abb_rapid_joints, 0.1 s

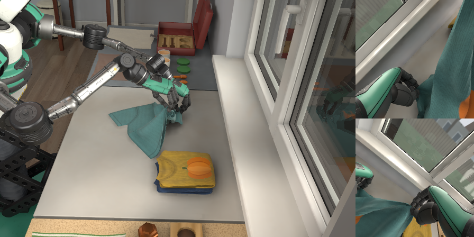R joints 89 44 -66 96 45 -72 49, 672 -168 187, 23 -1 -97, 97 1 23, 0, tips 17 45 121, 20 60 126, 4 57 125, -12 53 122, -28 54 109. L joints 88 14 -78 55 54 -54 33, 728 34 34, 4 -1 -100, -97 23 -4, 0, tips 16 -43 122, 21 -58 125, 4 -57 125, -12 -52 122, -28 -54 110. Torso joints 176. Base. Camera 649 -1189 870, 5 81 -58, 100 -2 6
T_ROB_R: MoveAbsJ [89.5,43.9,-66.0,96.1,44.7,-72.0,49.0], vmax, fine, tool0;
T_ROB_R: g_MoveTo 0.0;
T_ROB_R: Set_thumb [16.5,45.1,121.3];
T_ROB_R: Set_index [20.2,60.1,125.6];
T_ROB_R: Set_middle [4.3,57.4,124.8];
T_ROB_R: Set_ring [-12.2,52.8,121.7];
T_ROB_R: Set_little [-27.6,54.4,109.1];
T_ROB_L: MoveAbsJ [87.9,13.9,-78.3,55.1,53.8,-54.3,33.3], vmax, fine, tool0;
T_ROB_L: g_MoveTo 0.0;
T_ROB_L: Set_thumb [16.1,-43.0,122.3];
T_ROB_L: Set_index [20.9,-57.7,125.4];
T_ROB_L: Set_middle [4.3,-56.6,124.5];
T_ROB_L: Set_ring [-12.5,-52.3,121.8];
T_ROB_L: Set_little [-28.0,-54.4,109.6];
Set_torso [176.5];
Set_base [0.0,0.0,0.0];

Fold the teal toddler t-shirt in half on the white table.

T_ROB_R: MoveAbsJ [89.2,43.0,-66.3,95.4,44.0,-71.8,49.4], vmax, fine, tool0;
T_ROB_R: Set_thumb [19.2,67.5,109.4];
T_ROB_R: Set_index [20.0,41.8,118.1];
T_ROB_R: Set_middle [4.7,48.4,120.6];
T_ROB_R: Set_ring [-12.2,53.1,121.7];
T_ROB_R: Set_little [-27.5,54.3,109.1];
T_ROB_L: MoveAbsJ [88.7,14.9,-77.9,56.1,52.7,-54.5,35.0], vmax, fine, tool0;
T_ROB_L: Set_thumb [17.1,-52.4,118.9];
T_ROB_L: Set_index [20.3,-48.0,122.0];
T_ROB_L: Set_middle [4.3,-52.6,123.5];
T_ROB_L: Set_ring [-12.5,-52.2,121.8];
T_ROB_L: Set_little [-27.0,-53.4,109.6];
Set_base [0.0,0.1,0.0];
